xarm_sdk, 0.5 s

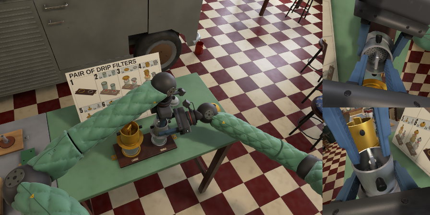R 713 156 121, 2 97 -26, 100 -3 0, 60. L 714 156 167, 0 0 -100, -100 -5 0, 33. Base. Camera 179 324 945, 60 -19 -78, -23 -97 5
right.set_servo_cartesian([713.4, 155.9, 120.8, -179.9, -75.1, 88.4])
right.set_gripper_position(465)
left.set_servo_cartesian([713.5, 156.3, 167.3, 179.8, 0.1, -86.9])
left.set_gripper_position(255)
base.move(0.0, 0.0, 0.0)

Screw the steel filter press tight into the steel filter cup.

right.set_servo_cartesian([712.8, 155.8, 121.1, -179.7, -75.1, 88.2])
right.set_gripper_position(627)
left.set_servo_cartesian([713.5, 156.1, 167.2, 179.8, 0.2, -87.1])
